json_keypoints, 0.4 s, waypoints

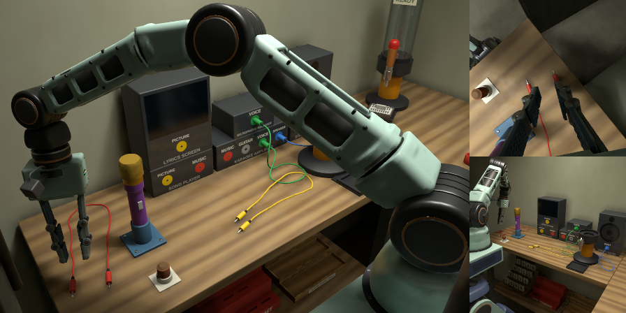R 509 360 96, -19 7 -98, 41 91 -1, 29. Base. Camera -145 456 671, 68 -50 -53, -60 -80 -1
{"arm": {"points": [531.7, 350.8, 213.0, 498.7, 337.6, 95.8, 518.8, 381.9, 95.2]}, "base": [0.0, 0.0, 0.000]}

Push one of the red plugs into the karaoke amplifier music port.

{"arm": {"points": [543.2, 369.2, 201.2, 511.9, 354.2, 83.7, 528.2, 400.0, 83.6]}, "base": [-0.1, -0.2, 0.000]}
